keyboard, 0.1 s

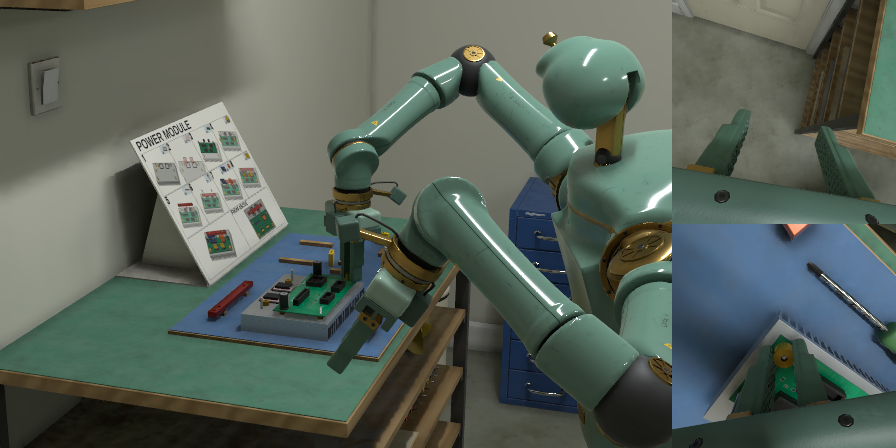R 32 640 1855, 0 100 1, 53 0 -85, 17. L 16 518 1222, -53 84 13, 25 0 97, 60. Camera 702, 0 29 96, 100 -1 0

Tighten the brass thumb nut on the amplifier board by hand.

R> x7
